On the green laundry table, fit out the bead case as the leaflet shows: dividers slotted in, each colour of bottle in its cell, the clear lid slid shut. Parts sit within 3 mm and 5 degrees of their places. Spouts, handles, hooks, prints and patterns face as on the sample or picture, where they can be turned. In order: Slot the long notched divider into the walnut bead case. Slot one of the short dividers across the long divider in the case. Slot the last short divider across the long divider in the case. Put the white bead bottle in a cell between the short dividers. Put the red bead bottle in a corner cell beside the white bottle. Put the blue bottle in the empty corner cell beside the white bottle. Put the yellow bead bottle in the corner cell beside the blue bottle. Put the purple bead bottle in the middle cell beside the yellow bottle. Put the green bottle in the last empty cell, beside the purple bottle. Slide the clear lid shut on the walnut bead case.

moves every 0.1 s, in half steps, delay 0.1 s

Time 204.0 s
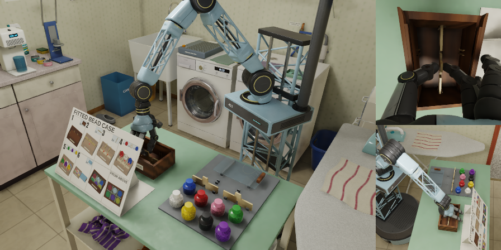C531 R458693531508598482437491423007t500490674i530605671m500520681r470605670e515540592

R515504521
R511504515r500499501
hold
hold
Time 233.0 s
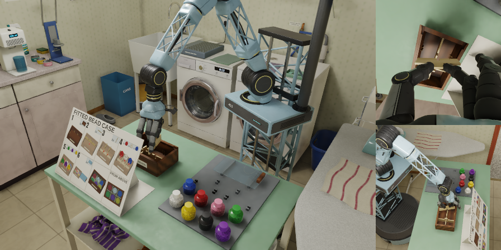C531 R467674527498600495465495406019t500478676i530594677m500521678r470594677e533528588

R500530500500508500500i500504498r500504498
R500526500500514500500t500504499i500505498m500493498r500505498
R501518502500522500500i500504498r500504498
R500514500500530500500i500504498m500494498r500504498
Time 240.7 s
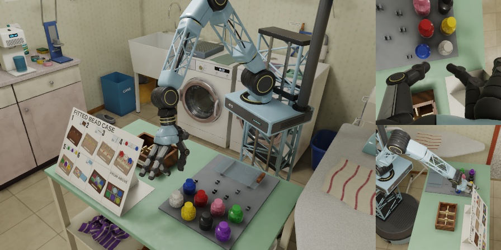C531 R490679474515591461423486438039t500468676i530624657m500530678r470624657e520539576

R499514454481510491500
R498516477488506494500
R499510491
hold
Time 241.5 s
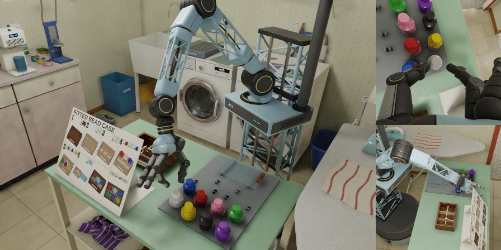C531 R490682465517585451419484444039t500468676i530624657m500530678r470624657e513545577

hold
R502510496
R504522492
R507536490
R509542489
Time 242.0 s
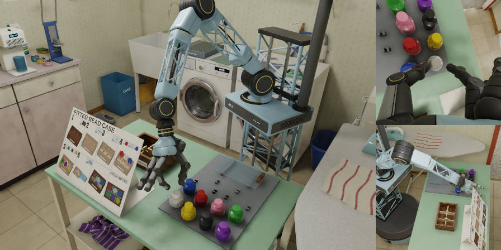C531 R490686464517585451419484444039t500468676i530624657m500530678r470624657e511547575

R509540491
R507530493
R505514496
hold
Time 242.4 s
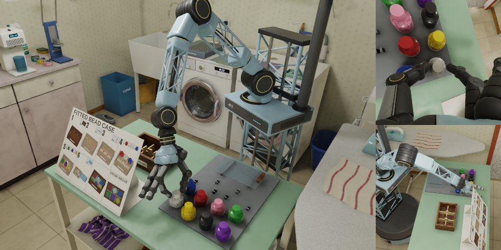C531 R492692462517585451419484444039t500468676i530624657m500530678r470624657e508551573

hold
Rt500501500m500499500
Rt500505500m500495500
Rt500508500m500492500
Rm500494500
Rt500503499i500499501m500496499r500499501
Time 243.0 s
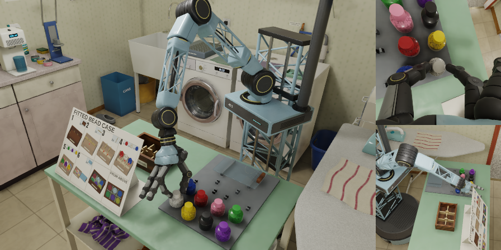C531 R492692462517585451419484444029t500473676i530624657m500525678r470624657e508551573

Rt500504498i500495505m500492497r500496504
Rt500506498i500493506m500489496r500491507
Ri500492506m500490497r500491507
Rt500507498i500492506r500492506
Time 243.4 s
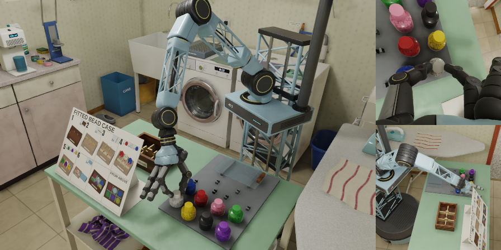C531 R492692462517585451419484444025t500474675i530619662m500523677r470618663e508551573

Ri500492506r500492506
Ri500492505r500492505
R500498500i500492505m500490497r500492505
R500488500i500492505r500492505
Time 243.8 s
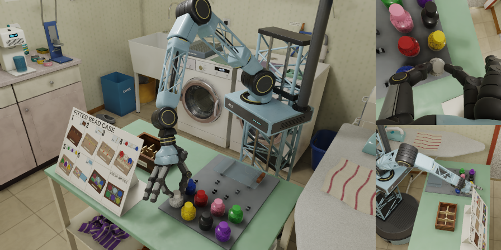C531 R492692462517585451419484444025t500474675i530609669m500523677r470608669e508551573

R498472501i500492505r500492505
R499446508500496500500i500492505r500493504
R495430521500492500500
R491438549500480500500
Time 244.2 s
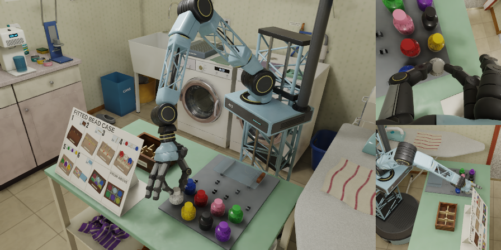C531 R492685463518585451420484442025t500474675i530600674m500523677r470600674e512545576

R483460576500468500500
R478478590500462497500
R481482590500460497500
R483482589500460497500r500498500
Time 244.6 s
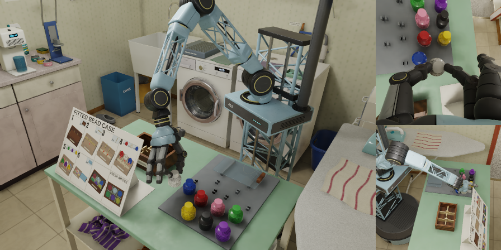C531 R489677479528585456434484427025t500474675i530598675m500522677r470599675e510544590

R483484589502460496500
R482484587502460496500r500498501
R479486584502460499500r500498501
R478486582502460499500
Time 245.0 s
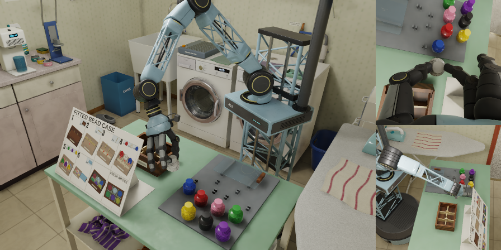C531 R486673497540585466457485411025t500474675i530598675m500522677r470597675e508544599

R476488579502460499500
R473488576500462497500
R474490573500462497500
R470490571502460499500
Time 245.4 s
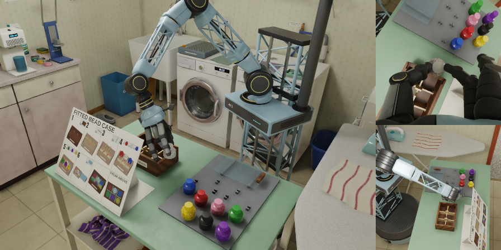C531 R481670513548585478483484403025t500474675i530598675m500522677r470595676e505546606

R468494565502460499500e479522515
R464496560502460499500e477524512
R464498556502460499500e477524506
R461498548501460502500e477524499
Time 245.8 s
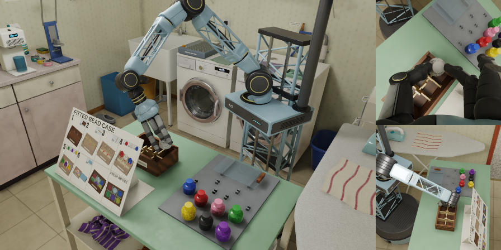C531 R475669527553584492511484402025t500474675i530598675m500522677r470595676e502551609

R457502543501462502500
R457506536501464502500
R461512528500468500500
R473516517500478500500
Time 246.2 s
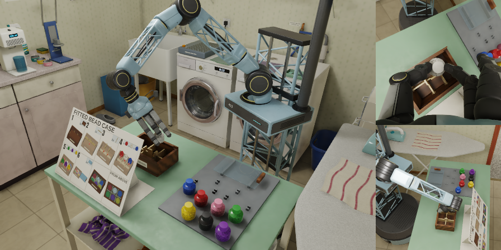C531 R466669536552585506536484408025t500474675i530598675m500522677r470595676e497556608

R484520512500486500500
hold
R500504500
R502500499501500502500
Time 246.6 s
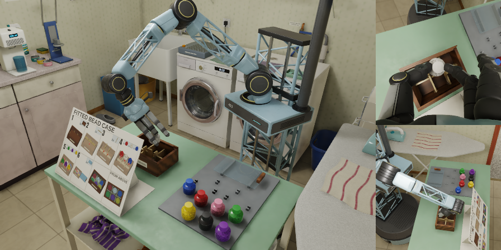C531 R463672539552585510544484412025t500474675i530598675m500522677r470595676e495558608

R500500500
hold
hold
hold
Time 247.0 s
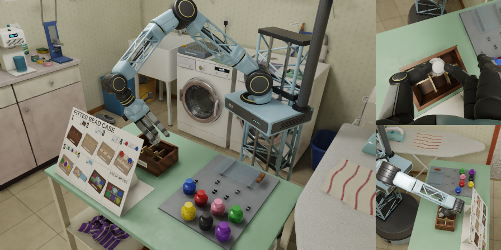C531 R463672539552585510544484411025t500474675i530598675m500522677r470595676e495558607

hold
R500508500t500506498m500493498
R500520500t500505499m500494499
R500536500t500504499i500500499m500495499
R500548500i500501499r500502499
R500554500r500504498
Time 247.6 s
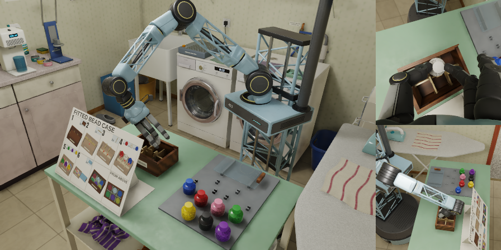C531 R464678539552585510544484411026t500474675i530598675m500523678r470595676e493561607

R500554500t500503499i500502499m500495499r500505497
R500546500498500501500i500503498r500505497
R500534500i500504498r500505498
R500522500i500504498r500504498
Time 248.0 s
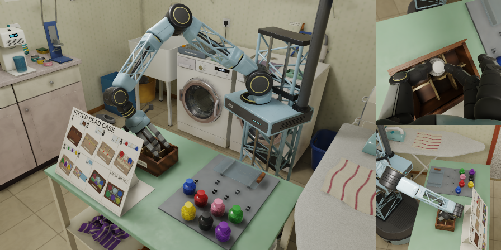C531 R464688539552585510544484412026t500474675i530600674m500523678r470600673e489566606

R500514500i500503498m500496498r500503499
R500508500
Ri500502499r500502499
hold
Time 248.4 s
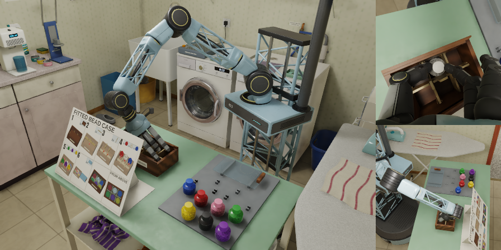C531 R464692539551585510544484412026t500474675i530603672m500523678r470604672e488567606

hold
Rt500501500m500498500
Rt500499500i500499500m500500501r500499500
Rm500501500
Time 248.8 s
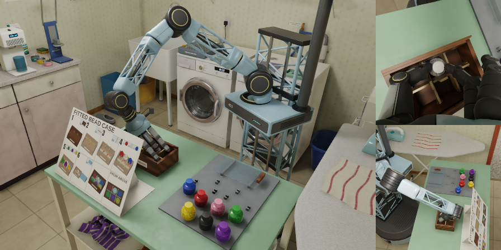C531 R464691539551585510544484412027t500474675i530605671m500524678r470605671e488567606

hold
hold
R501500502
R500498500
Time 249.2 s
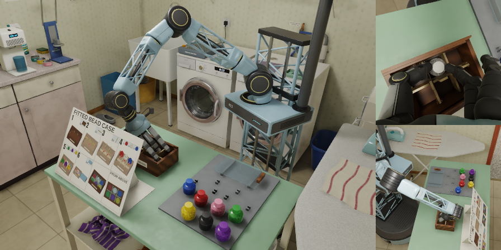C531 R464691539551585510544484412029t500473675i530604671m500525678r470604671e489567606

R500494500
R496488498
R493480497i500502499r500503499
R488470494t500499500i500511493r500512493
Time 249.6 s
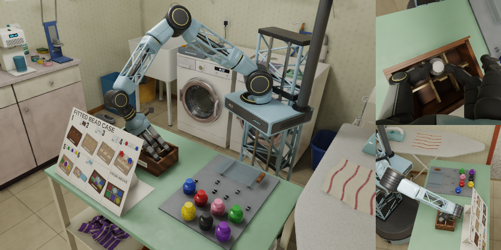C531 R463689538551585510544484412028t500473675i530604671m500525678r470605671e489566606

R487458492i500515490m500501500r500515490
R488456494i500515489r500514490
R495462496i500510493r500510492
R499476498i500506495r500506495
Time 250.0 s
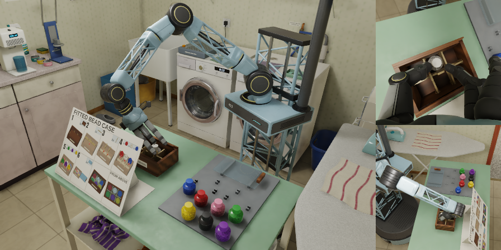C531 R461681537551585510544484412030t500473675i530621660m500526678r470622660e491563605

Ri500503497
Ri500501499r500503497
Ri500505496
Rt500499500i500505496
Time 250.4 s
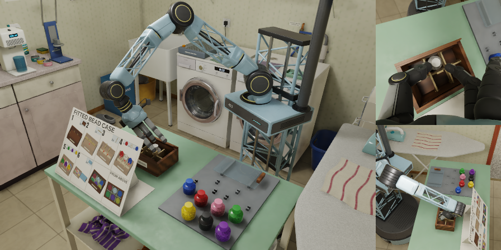C531 R461680537551585510544484412030t500473675i530622660m500526678r470622659e492562605

hold
hold
Rr500504496
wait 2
R508500494500496500500t500496500m500504500e497504502
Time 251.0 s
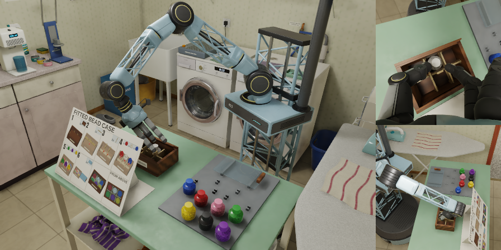C531 R461680537551585510544484412031t500472676i530623658m500526678r470622659e492562605

R519500486500492500500e498502497
R537500473500484500500e503496480
R552498460500474500500
R565498450498468501500
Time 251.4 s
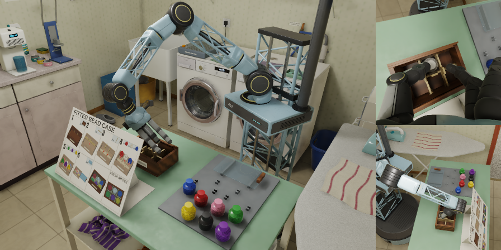C531 R467680532550585516554484417038t500468676i530623658m500530678r470622659e492562602

R572500443498466501500
R571500441498464501500
R572500439500462500500
R568500436500462500500
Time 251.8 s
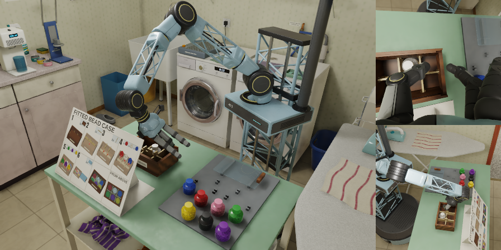C531 R482680520544586527573484434039t500468676i530623658m500530678r470622659e494560590

R565500436498464501500
R561498434497464500500
R558496433497464500500e507514438
R553498430498464501500e508518435
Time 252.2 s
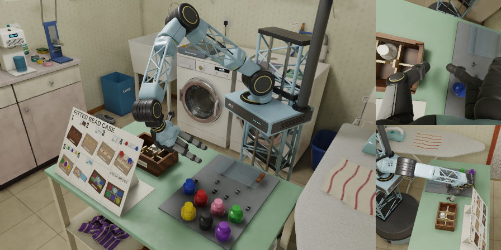C531 R494679506535586537588483456039t500468676i530623658m500530678r470622659e497562577

R550498429498464501500
R549498428498464501500
R548498426500464500500
R544498424498464501500
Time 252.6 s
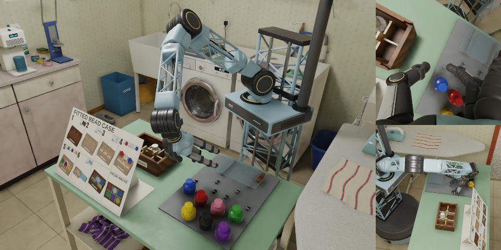C531 R504679491524587544597483481039t500468676i530623658m500530678r470622659e499566562

R541496424497464500500
R538496423497464500500
R534498421498462501500e523530429
R533498419498462501500
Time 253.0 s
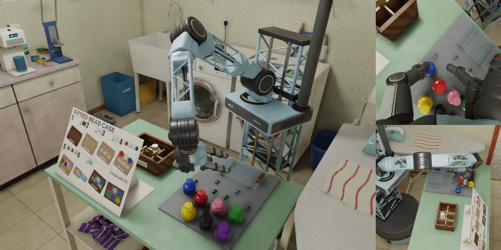C531 R511678475512587548598483507039t500468676i530623658m500530678r470622659e504571547

R531498421498464501500
R528502426498468501500
R525510435498472501500
R514516458498480501500
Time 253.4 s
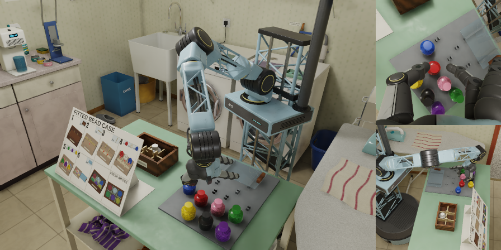C531 R517679459500587549594483530039t500468676i530623658m500530678r470622659e511577533

R508518480498490501500
R503512493498496501500
hold
hold
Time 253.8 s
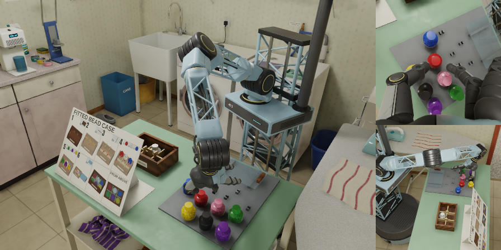C531 R518682456497588548592484535039t500468676i530623658m500530678r470622659e512579530

hold
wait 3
R498508504
R496520508
R492536513
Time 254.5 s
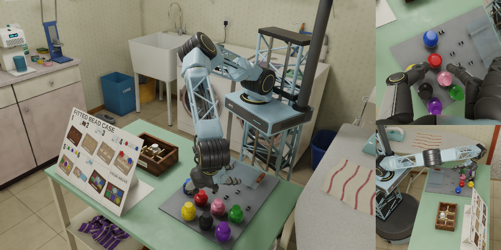C531 R517683457497588548592484535039t500468676i530623658m500530678r470622659e511580531

R492544516e482520506
R493540515
R497528510
R499512506
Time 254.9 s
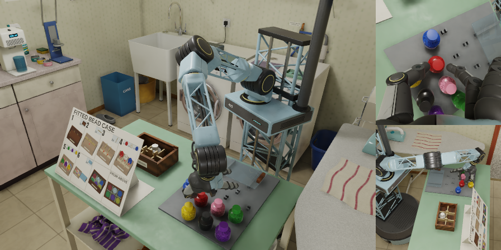C531 R516691459497588548592484535039t500468676i530623658m500530678r470622659e509583531

hold
hold
hold
R500500497t500501500m500499500r500502498
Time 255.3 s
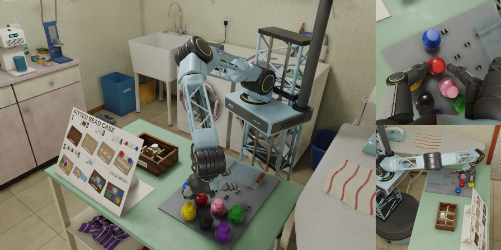C531 R516692460497588548592484535039t500468676i530623658m500530678r470622659e508583531

R500500497t500505500m500495500
Rt500508500m500492500
Rm500494500r500503497
Rt500503499i500500499m500496499r500503498
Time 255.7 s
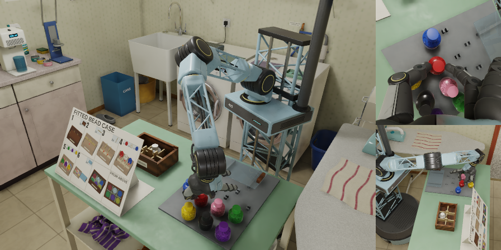C531 R516692459497588548592484535027t500473676i530623658m500524678r470621660e509583531

Rt500504498i500497502m500493497r500499500
Rt500506498i500493506m500490496r500495504
Ri500493506r500492506
Ri500494504m500491498r500492506
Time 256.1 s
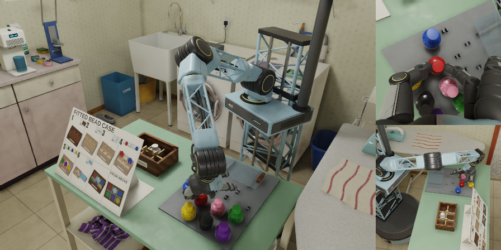C531 R516692459497588548592484535025t500474675i530615665m500523677r470617663e508583531

Ri500495504r500492506
Ri500495503r500492505
Rt500507498i500494504m500490497r500492505
Rr500492505
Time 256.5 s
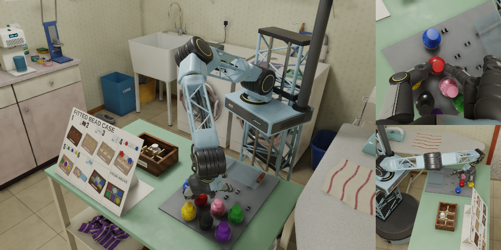C531 R516692459497588548592484535025t500474675i530608670m500522677r470607670e509583531

Ri500495503r500492505
Rr500492504
R500496500
R500486500i500498501
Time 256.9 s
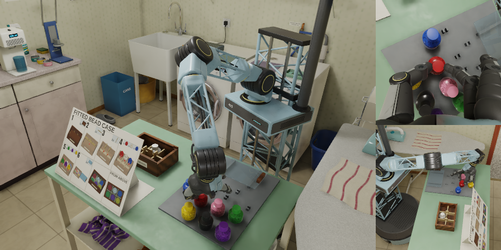C531 R516692459497588548592484535025t500475675i530603673m500522677r470598675e509583531

R500472500i500498501r500496501
R500446503
R496422505
R483410524i500498501e499452540
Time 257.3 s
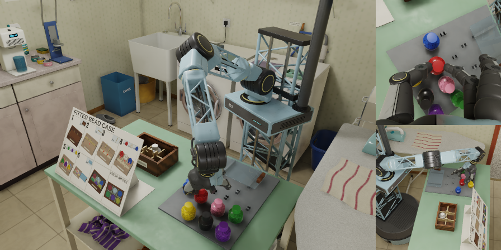C531 R516682460497588548592484535025t500475675i530602674m500522677r470594676e510577534

R464416546502502499500
R446440569
R438466582503504498500
R433482588
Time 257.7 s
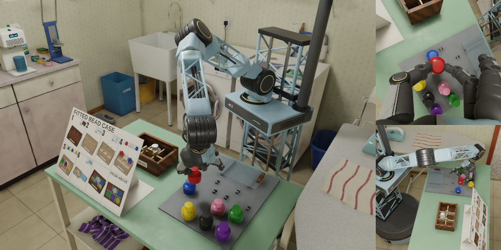C531 R506669473499588548593483534025t500475675i530600674m500522677r470594676e507567547

R430486590e473470579
R430486590502502499500
R430486590503504498500
R430486590
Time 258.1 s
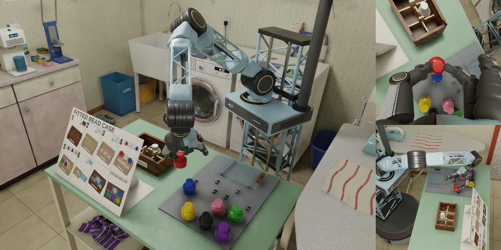C531 R492666492500587549593482532024t500475675i530600674m500522677r470594676e502561564

R431486589503502500500e487478571
R431486589503502500500
R431486589
R431486589503504500500
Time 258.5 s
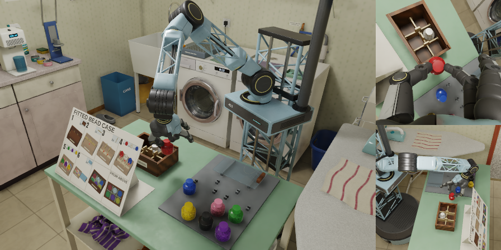C531 R478664511502587550593481531024t500475675i530600674m500522677r470594676e501556579

R432486591504504499500e494486564
R430488590e494492564
R430490590502502499500e494492561
R431498589502502499500e495496555
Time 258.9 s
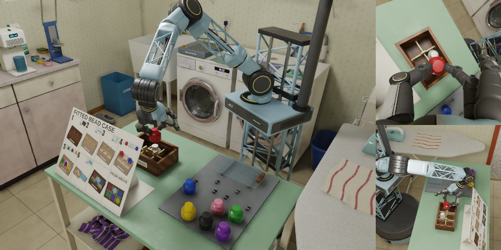C531 R464661530503586551594479528024t500475675i530600674m500522677r470594676e500554592

R433512585503502500500e491502549
R444536570503502500500
R460550551
R480548527
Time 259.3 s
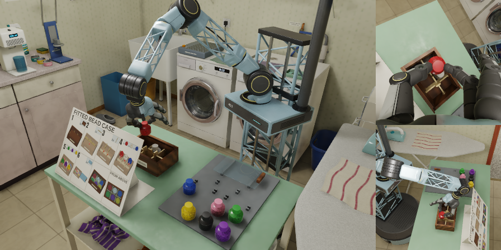C531 R452668545505585552594479527024t500475675i530600674m500522677r470594676e497556600

R493534510
R500516500
hold
R502500499
